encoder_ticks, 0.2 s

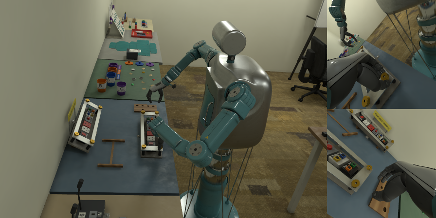R joints 18 87 -45 130 28 -46 68, 379 -361 121, 0 0 -100, 100 0 0, 38, tips 15 20 124, 24 73 126, 7 73 126. L joints 47 34 -65 102 78 -66 -50, 364 62 70, 0 0 -100, 23 97 0, 23, tips 14 -26 124, 20 -65 125, 4 -63 125. Torso joints 348. Base. Camera 526 1341 1023, -11 -87 -49, -99 7 9
2248,3037,1531,3523,2363,1525,2820,38,15,20,124,24,73,126,7,73,126,2581,2432,1305,3207,2938,1297,1480,23,14,-26,124,20,-65,125,4,-63,125,348,0,0,2048

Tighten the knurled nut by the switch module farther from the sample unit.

2248,3037,1531,3523,2363,1525,2820,38,15,20,124,24,73,126,7,73,126,2497,2478,1336,3331,2701,1380,1853,36,14,-19,124,21,-74,125,4,-73,125,348,0,0,2048
